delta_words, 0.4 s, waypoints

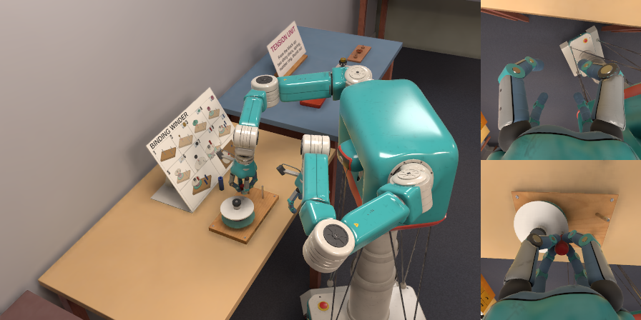R -72 1096 1217, -12 99 2, 95 11 29, 11, tips 0 -10 122, 12 0 123, 0 15 122, -12 0 122. L 121 1007 1029, -8 100 3, -36 -6 93, 69, tips 0 41 123, 41 0 123, 0 -41 123, -41 0 123. Base. Camera 1216, -4 62 78, 100 7 0

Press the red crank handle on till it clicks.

R left 1 down 9 tipright 1 close 11t500518489i470503477m500468475r530503476 L right 0 open 1t500500500m500500500r500500500 B500500500
